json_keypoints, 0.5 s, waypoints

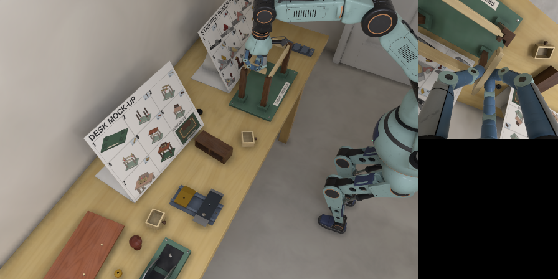R 558 211 217, 3 -4 -100, 0 100 -4, 6, tips 0 -15 147, 6 6 145, -6 6 145. Base. Camera 224 1213 1167, 28 -53 -80, -88 -47 1
{"arm": {"points": [554.4, 216.3, 337.1, 558.2, 198.2, 217.9, 558.1, 224.0, 216.7], "thumb": [0.0, -15.1, 147.0], "index": [6.3, 6.2, 145.1], "middle": [-6.2, 6.2, 145.4]}, "base": [0.0, 0.0, 0.000]}

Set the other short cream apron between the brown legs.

{"arm": {"points": [545.3, 219.7, 332.4, 552.3, 201.7, 213.5, 552.2, 221.6, 212.2], "thumb": [0.0, -4.0, 142.3], "index": [-1.3, -0.3, 140.2], "middle": [1.5, -0.3, 140.4]}, "base": [0.1, 0.1, 0.000]}
